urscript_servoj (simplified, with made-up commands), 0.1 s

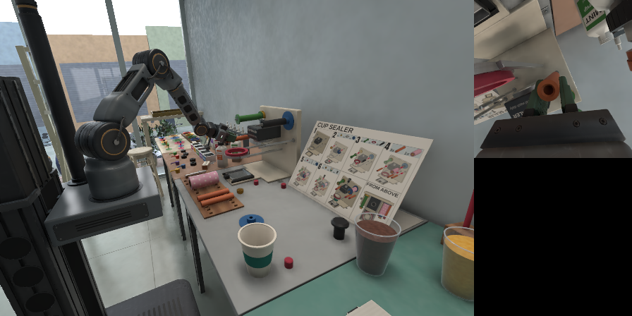R joints -34 40 106 -135 36 -10, 595 269 187, 89 10 -45, 2 97 26, 23. Torso joints 510. Base. Camera 151 -766 452, 39 87 -32, 90 -43 -7
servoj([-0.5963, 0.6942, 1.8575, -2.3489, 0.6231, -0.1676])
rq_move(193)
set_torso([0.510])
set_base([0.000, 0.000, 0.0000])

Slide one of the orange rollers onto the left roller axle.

servoj([-0.5966, 0.7044, 1.8511, -2.3611, 0.6471, -0.1551])
rq_move(196)
